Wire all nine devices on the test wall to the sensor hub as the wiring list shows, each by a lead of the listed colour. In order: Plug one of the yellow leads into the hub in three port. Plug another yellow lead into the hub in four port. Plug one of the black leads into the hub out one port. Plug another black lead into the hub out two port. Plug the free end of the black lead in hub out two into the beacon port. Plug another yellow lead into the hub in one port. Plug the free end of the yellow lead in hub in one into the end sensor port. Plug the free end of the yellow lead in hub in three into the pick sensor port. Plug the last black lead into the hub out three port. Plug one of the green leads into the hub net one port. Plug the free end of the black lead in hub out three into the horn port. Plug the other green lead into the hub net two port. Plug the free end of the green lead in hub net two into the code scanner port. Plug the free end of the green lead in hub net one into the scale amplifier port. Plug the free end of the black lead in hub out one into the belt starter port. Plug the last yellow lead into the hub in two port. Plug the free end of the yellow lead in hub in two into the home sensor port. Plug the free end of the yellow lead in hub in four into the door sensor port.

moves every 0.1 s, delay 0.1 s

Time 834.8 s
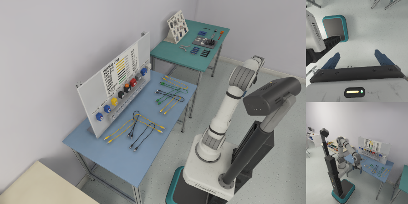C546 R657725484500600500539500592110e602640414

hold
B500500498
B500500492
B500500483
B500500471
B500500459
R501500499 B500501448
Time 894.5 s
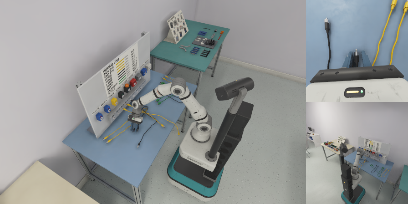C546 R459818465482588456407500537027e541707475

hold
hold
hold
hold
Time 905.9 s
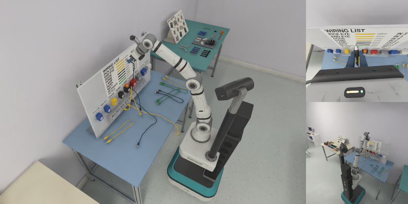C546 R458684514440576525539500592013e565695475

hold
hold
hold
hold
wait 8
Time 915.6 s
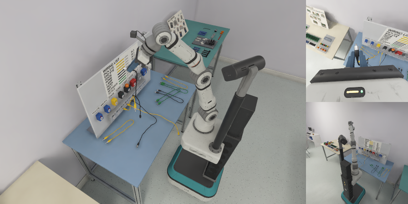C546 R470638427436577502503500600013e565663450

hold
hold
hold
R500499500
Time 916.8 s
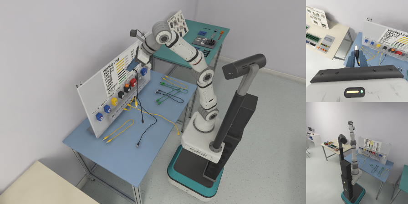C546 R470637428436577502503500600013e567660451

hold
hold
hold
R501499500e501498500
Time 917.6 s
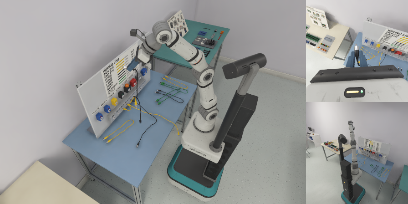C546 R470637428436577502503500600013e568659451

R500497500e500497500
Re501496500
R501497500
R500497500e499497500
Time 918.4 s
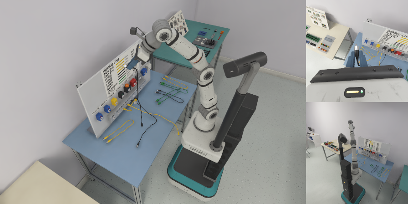C546 R470635428436577502503500600013e568657451

R500496500e499496500
R500496500e500496500
R501495500e500495500
R501495500e500496500
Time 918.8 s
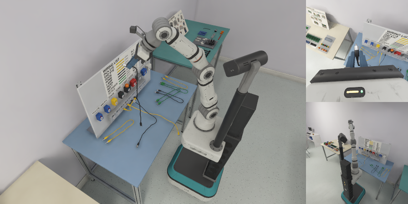C546 R470633428436577502503500600013e568656451

R500495500e499496500
R500495500e499495500
R500495500e500495500
R501495500e500495500
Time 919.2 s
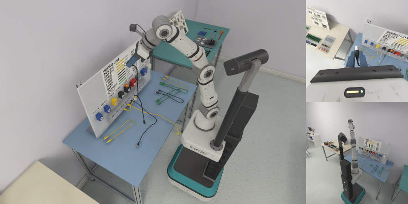C546 R470632427436577502503500600013e567654451

R501495500e500495500
R500495500e499495500
R500494500e499494500
R500494500e499494500
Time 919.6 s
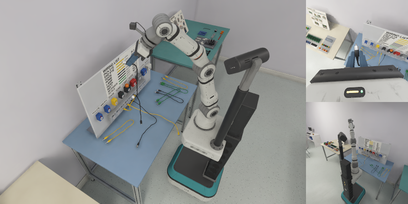C546 R470630428436577502503500600013e568652451

R500494500e500494500
R500494500e500494500
R501494500e500494500
R501494500e500495500
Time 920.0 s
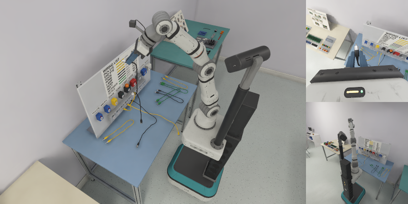C546 R470627427436577502503500600013e568650451

R501494500e499495500
R500494500e499494499
R500494500e499494500
R500494500e499494500
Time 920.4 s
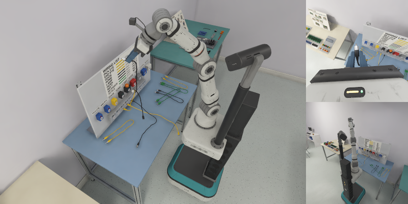C546 R470625427436577502503500600013e568648451

R501493500e499494500
R500493500e500493500
R500493500e500493500
R500494500e500494500
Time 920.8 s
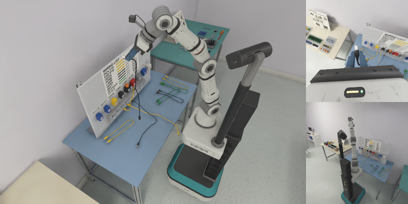C546 R470623427436577502503500600013e568645451

R501494500e500494500
R501493500e500494500
R501493500e499494500
R501493500e499494499
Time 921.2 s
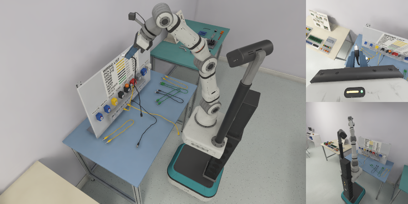C546 R470620428436577502503500600013e568642451

R500494500e499494499
R500494500e499494500
R501494500e500494500
R501494500e500494500
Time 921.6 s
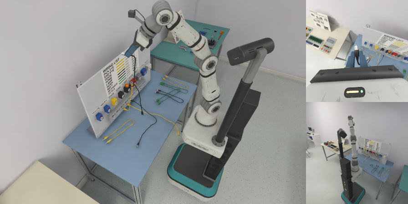C546 R470618428436577502503500600013e568640451

R501493500e499494499
R501494500e499495499
R500494500e499495499
R501494500e499495499
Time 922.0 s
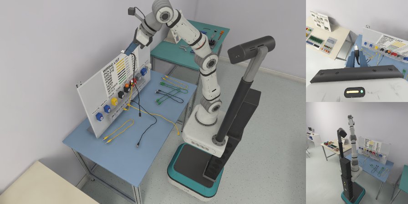C546 R470616428436577502503500600013e568638451

R501494499e499494499
R501494499e500495500
R501494500e500495500
R500495500e499495500
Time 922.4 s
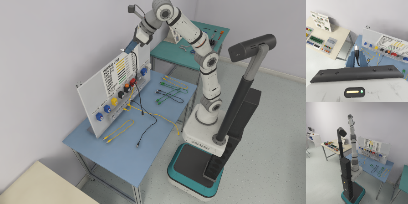C546 R470613427436577502503500600013e568636451

R500496500e499495500
R500496500e500495500
R500496500e500496500
R500495500e499496500
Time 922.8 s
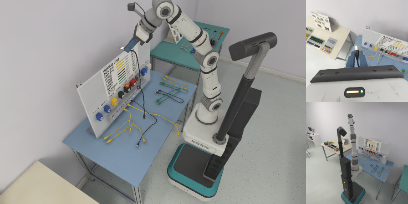C546 R470612427436577502503500600013e568634451

R500496500e499496500
R500496500e500496500
R501496500e500496500
R501496501e500496500
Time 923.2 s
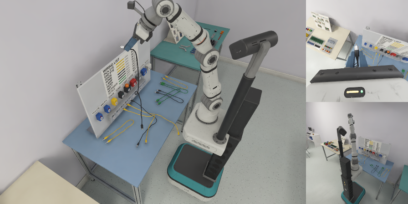C546 R470610427436577502503500600013e568632451

R500497500e500497500
R500497500e499497500
R500497500e499497499
R500497500e499497500
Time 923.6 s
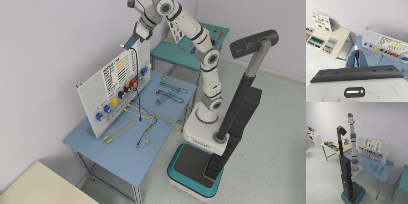C546 R470609427436577502503500600013e568631451

R500497500e499497500
Re500498500
R500498500
Re500498500
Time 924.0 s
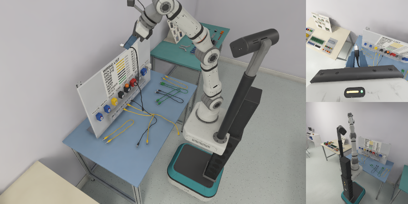C546 R470608427436577502503500600013e568630451

R500498500
hold
R501498500
hold
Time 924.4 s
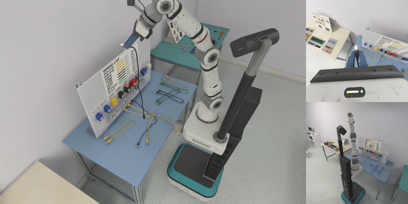C546 R470608427436577502503500600013e567630451

Re501498500
hold
hold
hold
